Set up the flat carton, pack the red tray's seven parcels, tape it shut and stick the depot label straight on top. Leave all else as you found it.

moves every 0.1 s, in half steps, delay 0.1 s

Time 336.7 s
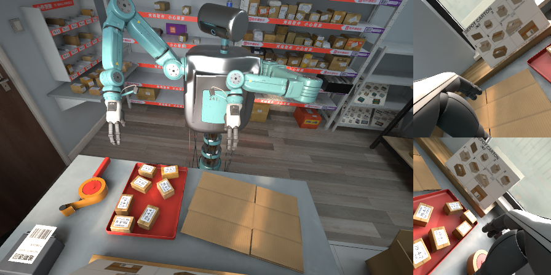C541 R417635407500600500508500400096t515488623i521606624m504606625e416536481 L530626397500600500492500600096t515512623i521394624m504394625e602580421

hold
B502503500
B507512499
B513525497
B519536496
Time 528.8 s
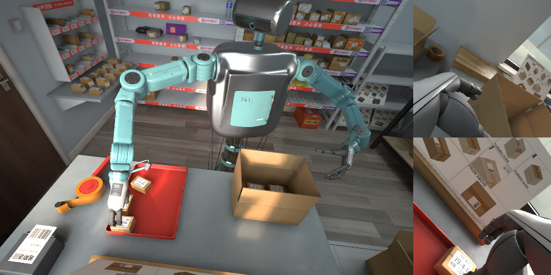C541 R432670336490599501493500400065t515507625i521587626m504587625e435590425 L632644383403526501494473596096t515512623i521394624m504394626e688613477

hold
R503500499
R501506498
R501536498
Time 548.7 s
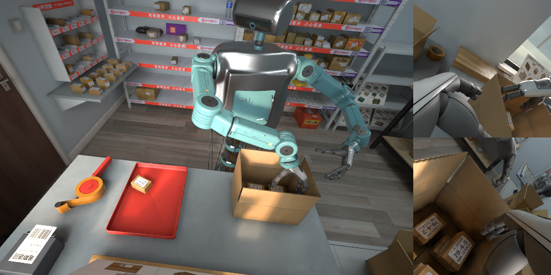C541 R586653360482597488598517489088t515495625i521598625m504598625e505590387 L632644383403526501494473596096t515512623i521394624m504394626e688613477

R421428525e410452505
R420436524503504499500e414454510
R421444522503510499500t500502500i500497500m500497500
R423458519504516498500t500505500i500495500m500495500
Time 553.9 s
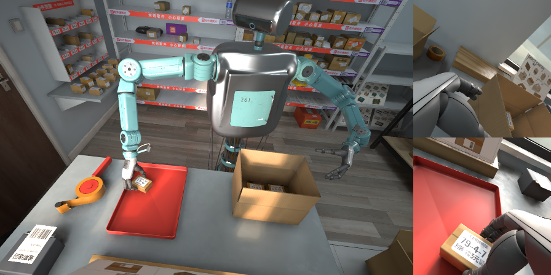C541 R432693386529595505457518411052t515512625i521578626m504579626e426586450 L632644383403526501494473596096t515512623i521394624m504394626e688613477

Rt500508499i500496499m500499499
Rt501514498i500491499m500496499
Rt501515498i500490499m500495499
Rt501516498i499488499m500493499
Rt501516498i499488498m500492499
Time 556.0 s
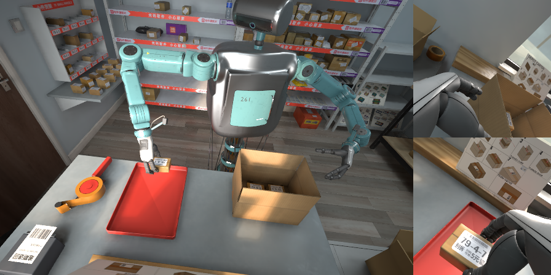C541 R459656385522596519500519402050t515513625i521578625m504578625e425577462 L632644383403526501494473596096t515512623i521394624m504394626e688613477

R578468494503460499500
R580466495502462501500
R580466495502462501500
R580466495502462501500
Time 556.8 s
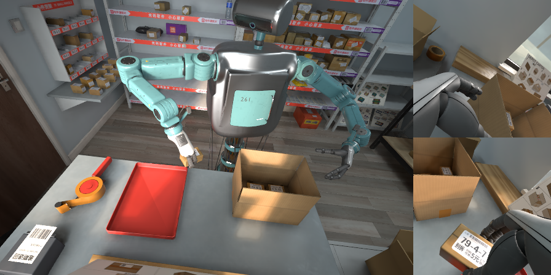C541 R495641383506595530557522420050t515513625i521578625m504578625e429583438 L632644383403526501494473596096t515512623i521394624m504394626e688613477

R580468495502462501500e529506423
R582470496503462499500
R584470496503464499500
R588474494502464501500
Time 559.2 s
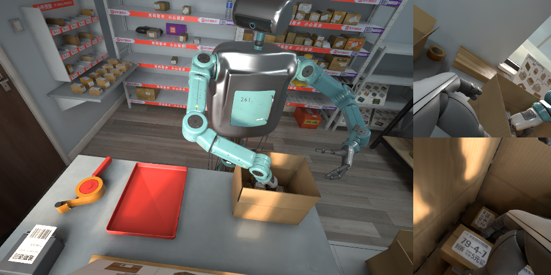C541 R572681378479594527596525489051t514512624i521578625m504579626e495612393 L632644383403526501494473596096t515512623i521394624m504394626e688613477

R500500500t500499500i500502500m500502500
Rt500498500i500502500m500503500
Rt500495500i500507500m500506500
Ri500506500
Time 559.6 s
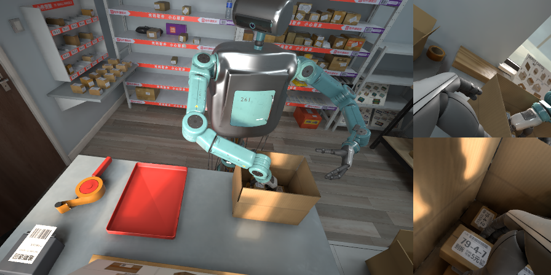C541 R572681378479594527596525489056t514510624i521580625m504582626e495612393 L632644383403526501494473596096t515512623i521394624m504394626e688613477

Rt501498500
hold
hold
Rt500501500
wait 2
R500454500e488472490
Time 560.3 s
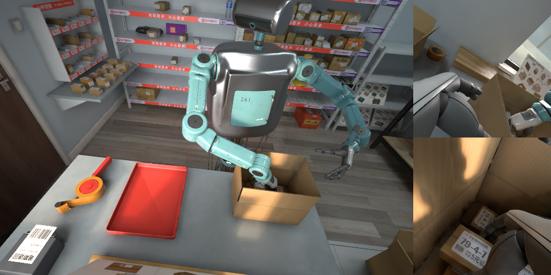C541 R572681378479594527596525489063t515507624i521586625m504586626e495612393 L632644383403526501494473596096t515512623i521394624m504394626e688613477

R500408500e479448481
R496390499e476442482
R493392500e477446487
R486394496e478446490
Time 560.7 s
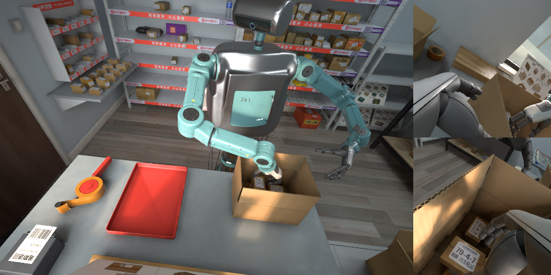C541 R571663378479594526596524489063t515508624i521586625m504586626e492604390 L632643383403526501494473596096t515512623i521394624m504394626e688613477

R478396493e474448492
R470402495503502499500e466452497
R463412495502506497500t500503500i500498500m500497500
R454430496503510495500t500509500i500492500m500491500
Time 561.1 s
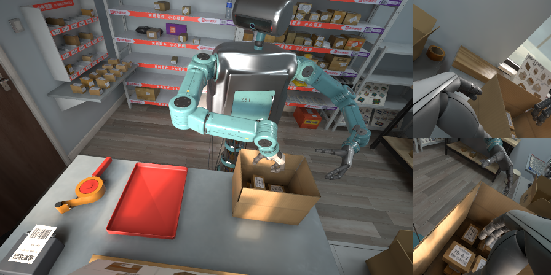C541 R565639376481594527596523487063t515508624i521585625m504585626e483590389 L632644383403526501494473596096t515512623i521394624m504394626e688613477

R445450500506516492500t500512500i500488500m500488500
R434472502505524489500t500512500i500488500m500487500
R427490505506530487500t500510500i500495500m500494500
R423500507508532484500t500502500i500494500m500495500
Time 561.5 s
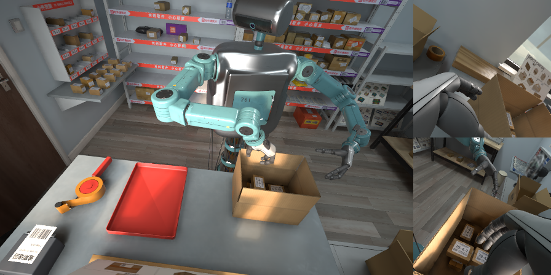C541 R552632377493594532595516472036t515521624i521573626m504572626e466589395 L632644383403526501494473596096t515512623i521394624m504394626e688613477

R423502507507532483500t500502500
R423502507507532483500i500497499m500498499e412500569
R423504507507534483500t500508499i500495499m500497499
R426504506508534484500t500501500i500499500m500499500
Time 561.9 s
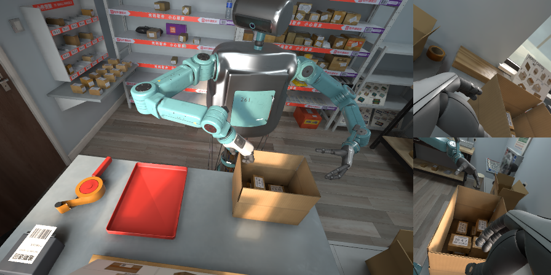C541 R536632378514592536586506450030t515524624i521568625m504569625e447590410 L632643383403526501494473596096t515512623i521394624m504394626e688613477

R432504505507532486500t500504499i500497500m500498500
R441504502505532484500t500498500i500502500m500501500
R449508497507532483500i500502500
R458510494507532483500
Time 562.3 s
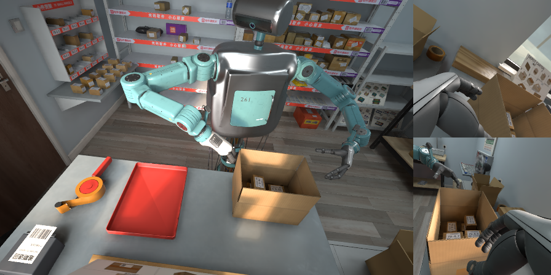C541 R525633379531589534574500433027t515526624i521567625m504568625e437590422 L632644383403526501494473596096t515512623i521394624m504394626e688613477

R468510491507534483500
R473512490507534483500
R476512489505532484500
R476512489505532484500
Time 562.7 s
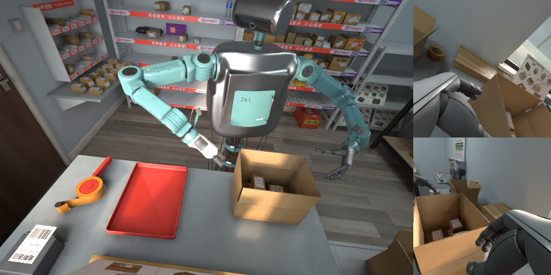C541 R518635376552581527552495415029t515525624i521569625m504569625e430588434 L632644383403526501494473596096t515512623i521394624m504394626e688613477

R476512489507534483500
R476514489507534483500
R478514490505534484500
R478512490507532486500
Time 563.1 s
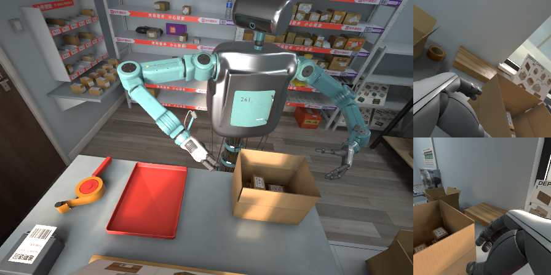C541 R514638374567573516529494404029t515525624i521569625m504569625e428586441 L632644383403526501494473596096t515512623i521394624m504394626e688613477

R479510488507532483500
R481512490505530484500
R483510493505526489500
R486508493504522491500
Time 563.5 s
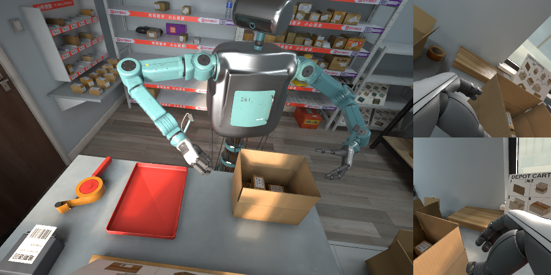C541 R510640371576564503507497400029t515525624i521569625m504569625e427585444 L632644383403526501494473596096t515512623i521394624m504394626e688613477

R487506494503518492500
R491506496503514492500
R493504496502512494500
R493504496502512494500
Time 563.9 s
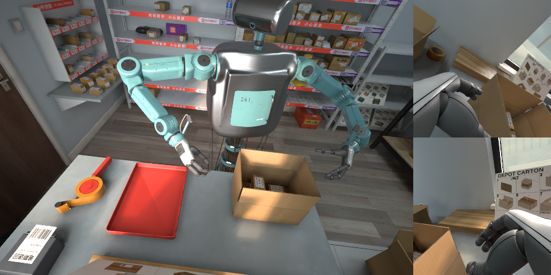C541 R508640370580560497497499400029t515525624i521569625m504569625e427584445 L632644383403526501494473596096t515512623i521394624m504394626e688613477

R492506497502514494500
R494504498501512496500
hold
R500500500499502497500
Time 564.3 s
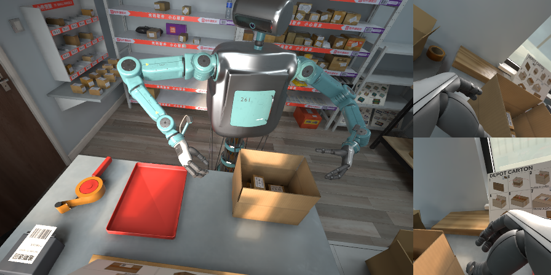C541 R507641369581558492490500401029t515525624i521569625m504569625e427584446 L632644383403526501494473596096t515512623i521394624m504394626e688613477

hold
hold
hold
B498503497
B492511487
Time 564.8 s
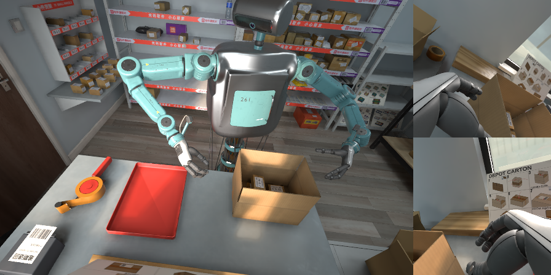C541 R507641369582557491489500401029t515525624i521569625m504569625e427584447 L632644383403526501494473596096t515512623i521394624m504394626e689613477

B483523472
B475534459
B471540452
B472540452
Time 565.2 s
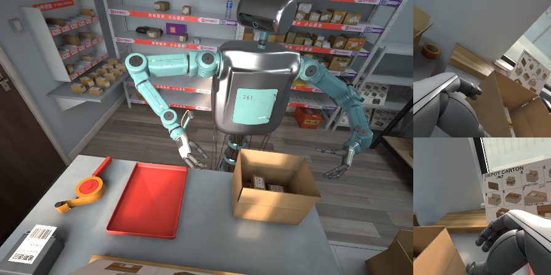C541 R507641384580557484480500402029t515525624i521569625m504569625e437584473 L633643386404526511503473596096t515512623i521394624m504394626e700613473

B476534460
B484522473
B493509489
R493504496
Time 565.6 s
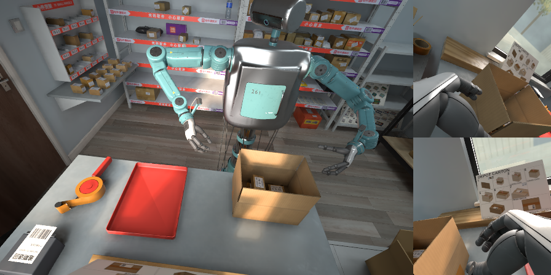C541 R510641402578557475469500405029t515525624i521569625m504569625e447584493 L635644390406525521514473595096t515512623i521394624m504394626e709613470

hold
hold
hold
hold
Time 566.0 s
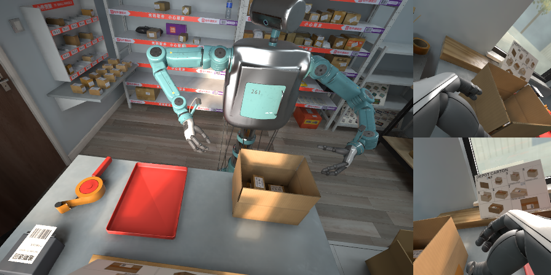C541 R509641400578557475469500405029t515525624i521569625m504569625e446584492 L634644389406526521513473595096t515512623i521394624m504394626e708613470

hold
hold
Le502492497
Le508476491
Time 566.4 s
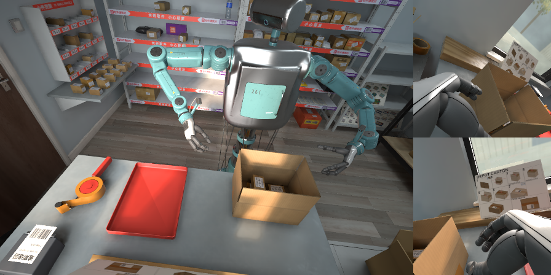C541 R509641401578557475469500405029t515525624i521569625m504569625e446584492 L634644390406526521513473595096t515512623i521394624m504394626e709613470

Le512466486
Le512466486
Le510468485
Le507470486
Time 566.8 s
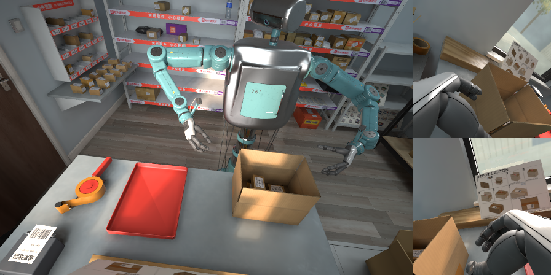C541 R509641401578557475469500405029t515525624i521569625m504569625e446584492 L634644390406526521513473595096t515512623i521394624m504394626e711607467

Le506472487
hold
Le502488494
hold
